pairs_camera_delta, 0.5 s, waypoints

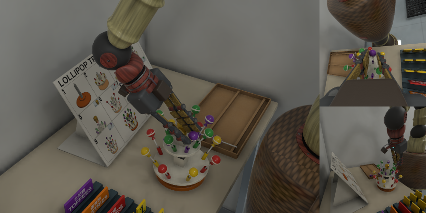R 67 62 875, 60 64 47, -43 76 -49, 26. Base. Camera 788, 0 -81 -59

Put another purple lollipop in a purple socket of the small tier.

position x=-2 y=+9 z=+21 grip=-6 | base forward=+0 left=+0 turn_left=+0.0
